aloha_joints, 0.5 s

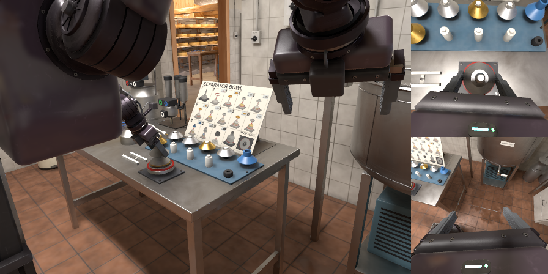R joints 153 2 79 143 84 28 -73, 272 -420 1154, 66 15 -73, 30 -95 8, 110. L joints 22 71 -51 122 -41 -43 -77, 448 252 853, 51 -5 -86, -10 -100 0, 73. Torso joints 757. Base. Camera -118 -564 1250, 66 67 -34, 70 -71 -4
[0.386, 1.233, -0.885, 2.124, -0.713, -0.742, -1.341, 0.67, 2.678, 0.031, 1.375, 2.491, 1.461, 0.487, -1.268, 1.00, 0.757, 0.000, 0.000, 0.000]

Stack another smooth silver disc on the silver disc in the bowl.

[0.351, 1.200, -0.929, 2.062, -0.591, -0.745, -1.446, 0.82, 2.678, 0.031, 1.376, 2.492, 1.461, 0.486, -1.268, 1.00, 0.757, 0.000, 0.000, 0.000]
